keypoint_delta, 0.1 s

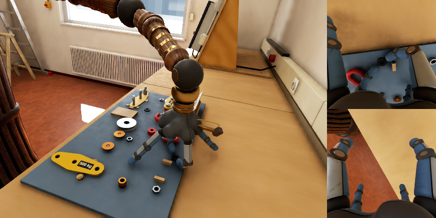R -423 164 -5, 1 100 -1, 2 -1 -100, 195, tips 0 -110 179, 109 0 179, 0 109 179, -109 0 179. L 77 440 501, 0 100 0, 32 0 -95, 39, tips 0 29 163, 145 0 158, 0 -29 163, -146 0 158. Base. Camera 1416, 4 47 88, 100 -8 0

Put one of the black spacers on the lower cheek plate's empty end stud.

R500500500500500501500499501 L500500500497500509503500492t500495500i501500499m500505500r500500500 B500500500
